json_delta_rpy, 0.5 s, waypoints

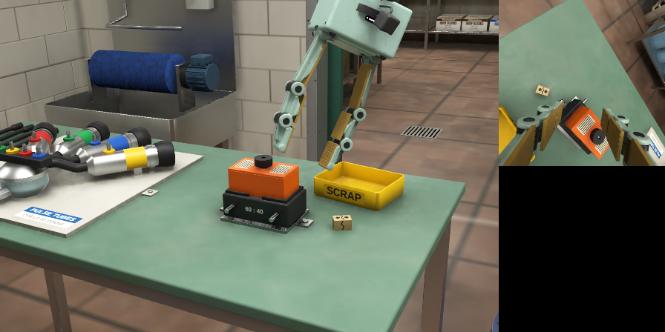R 740 -483 133, 39 -25 -89, 57 -69 45, 70. Camera 1541 -139 424, -82 -46 -35, -47 88 -4

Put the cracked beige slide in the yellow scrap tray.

{"arm": {"position": {"x": -3.1, "y": 21.6, "z": -14.0}, "rotation": {"roll": -19.4, "pitch": 14.5, "yaw": 19.9}}}
